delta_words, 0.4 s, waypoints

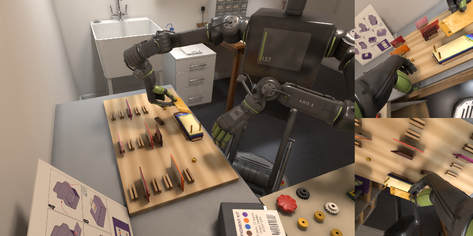R -17 483 776, 90 43 3, -43 90 -9, 0, tips 15 40 124, 24 52 126, 7 53 125, -10 43 56, -22 41 51. L 162 529 614, -6 99 13, 91 0 41, 35, tips 15 -22 125, 21 -71 125, 4 -72 126, -12 -73 122, -27 -75 109. Base. Camera 618, 0 59 81, 100 0 0

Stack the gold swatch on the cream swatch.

R right 38 down 21 near 33 tipaway 7 cw 1 tipright 16 open 1t502515494i498492497m499494497r500500500l500500500 L right 0 open 1t500500500i500500500m500500500r500500500l500500500 B500500500
